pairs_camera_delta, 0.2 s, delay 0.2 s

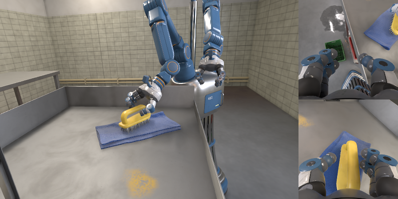R -47 30 698, -63 73 -27, -70 -38 60, 51, tips 0 -37 116, 15 36 118, -15 38 117. L 267 -84 769, -19 93 -32, -94 -7 34, 42, tips 0 33 116, 15 -32 117, -15 -32 118. Camera 1275, -4 -95 -32

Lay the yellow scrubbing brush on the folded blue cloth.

R: position x=+6 y=-52 z=-7 rotation rx=+0.6 ry=-1.3 rz=-2.6 grip=+1 thumb thumb_x=+0 thumb_y=-1 thumb_z=+0 index index_x=+0 index_y=+1 index_z=+0 middle middle_x=+0 middle_y=-1 middle_z=+0 | L: position x=+0 y=-1 z=+0 grip=-1 thumb thumb_x=+0 thumb_y=+0 thumb_z=+0 index index_x=+0 index_y=+0 index_z=+0 middle middle_x=+0 middle_y=+0 middle_z=+0
